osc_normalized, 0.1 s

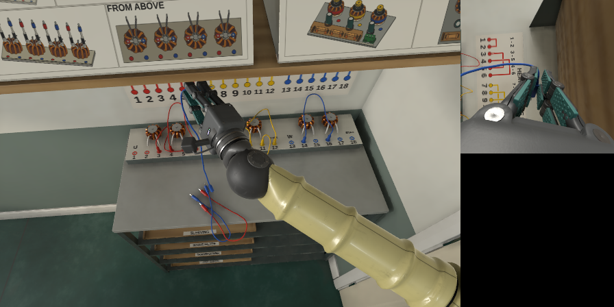R 711 -65 539, 77 64 -2, 23 -26 94, 11. Base. Camera 302 -233 965, 53 13 -84, 20 -98 -3

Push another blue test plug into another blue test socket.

[0.000, 0.000, 0.000, 0.000, 0.000, 0.000, 0.88, 0.000, 0.000, 0.000]
